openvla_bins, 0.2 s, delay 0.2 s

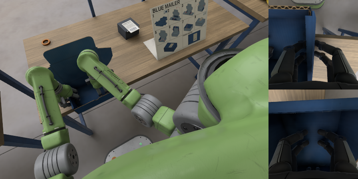R -189 -2 747, -2 45 89, 48 79 -39, 25, tips 18 -22 145, 18 20 145, -18 20 144, -18 -21 145. L -334 63 706, 6 43 90, -86 48 -17, 3, tips 18 8 144, 18 -11 143, -18 -11 143, -18 8 144. Base. Camera 1480, 0 -46 -89

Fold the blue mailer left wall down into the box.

129 113 107 127 127 127 65 128 128 128 128 128 128 128 128 128 128 127 129 128 127 128 128 128 128 0 128 128 128 128 128 128 128 128 128 128 128 128 128 128 128
